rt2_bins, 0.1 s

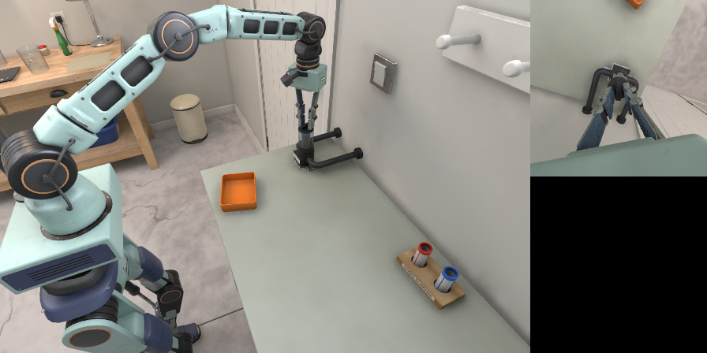R 685 161 168, -1 0 -100, -56 83 0, 22. Base. Camera 304 -581 697, 21 71 -67, 93 -36 -8

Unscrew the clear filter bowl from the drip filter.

0 128 128 129 128 128 170 255 128 128 128
